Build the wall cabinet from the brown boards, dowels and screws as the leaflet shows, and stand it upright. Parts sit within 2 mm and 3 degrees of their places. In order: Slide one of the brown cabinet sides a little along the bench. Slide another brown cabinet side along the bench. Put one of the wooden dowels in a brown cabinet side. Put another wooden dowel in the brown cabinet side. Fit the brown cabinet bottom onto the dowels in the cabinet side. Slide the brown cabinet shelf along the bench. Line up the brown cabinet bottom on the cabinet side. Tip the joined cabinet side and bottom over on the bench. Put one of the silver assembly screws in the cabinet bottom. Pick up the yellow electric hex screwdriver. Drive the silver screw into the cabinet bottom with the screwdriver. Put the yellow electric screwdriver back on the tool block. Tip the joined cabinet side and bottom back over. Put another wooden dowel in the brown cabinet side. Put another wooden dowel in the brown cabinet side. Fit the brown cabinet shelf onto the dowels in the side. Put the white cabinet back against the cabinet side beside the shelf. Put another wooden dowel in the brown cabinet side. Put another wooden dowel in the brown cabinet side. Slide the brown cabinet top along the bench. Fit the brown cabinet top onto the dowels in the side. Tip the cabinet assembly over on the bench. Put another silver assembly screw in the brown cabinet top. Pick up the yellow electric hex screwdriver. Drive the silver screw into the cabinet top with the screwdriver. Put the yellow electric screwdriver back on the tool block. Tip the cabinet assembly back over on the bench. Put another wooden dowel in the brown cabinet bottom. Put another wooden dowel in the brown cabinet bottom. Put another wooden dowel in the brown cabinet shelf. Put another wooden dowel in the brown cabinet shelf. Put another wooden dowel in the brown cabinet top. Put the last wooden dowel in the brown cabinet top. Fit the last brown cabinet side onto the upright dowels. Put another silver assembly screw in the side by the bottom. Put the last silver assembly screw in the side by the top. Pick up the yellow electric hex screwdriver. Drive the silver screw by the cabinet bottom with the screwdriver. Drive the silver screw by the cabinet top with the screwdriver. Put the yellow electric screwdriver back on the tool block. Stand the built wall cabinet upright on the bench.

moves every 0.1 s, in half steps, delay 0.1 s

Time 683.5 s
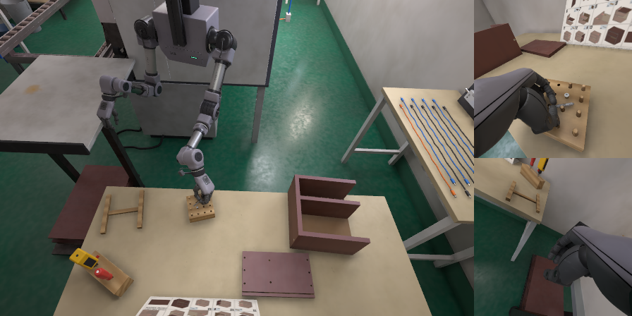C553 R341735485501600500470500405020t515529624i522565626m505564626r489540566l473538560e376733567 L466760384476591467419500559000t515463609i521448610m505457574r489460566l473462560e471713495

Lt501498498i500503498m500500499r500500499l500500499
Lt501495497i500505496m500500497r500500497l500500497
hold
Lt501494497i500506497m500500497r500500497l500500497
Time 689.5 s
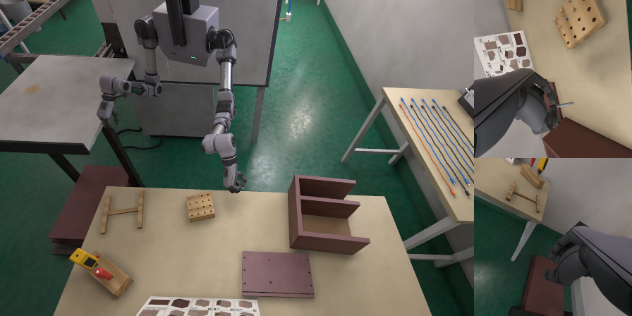C553 R341735485502600500470500405020t515529624i522565625m505564626r489540566l473538560e376733567 L516723382574564479558454567000t515463609i521448610m505456567r488459560l473461554e494702482

L521512510510530479500
L519512511510530479500
L522514511510528482500
L522514511510530482500
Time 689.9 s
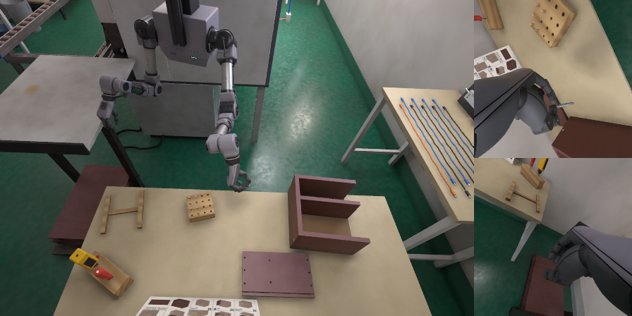C553 R341735485502600500470500405020t515529624i522565625m505564626r489540566l473538560e376733567 L521725383577554466564441550000t515463609i521448610m505456567r488459560l473461554e498706485

L521516512510530479500
L522516514510530479500
L524518515508530481500
L525518513508530481500
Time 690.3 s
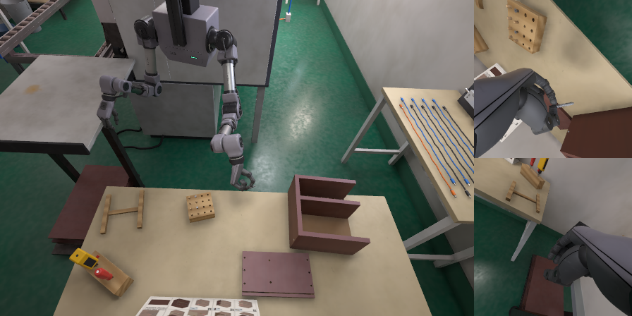C553 R341735485502600500470500405020t515529624i522565626m505564626r489540566l473538560e376733567 L526728386575546452563428530000t515463609i521448610m505456567r488459560l473461554e503710489

L524520515508530481500
L524520515508530481500
L526522516508530481500
L530522517508528481500
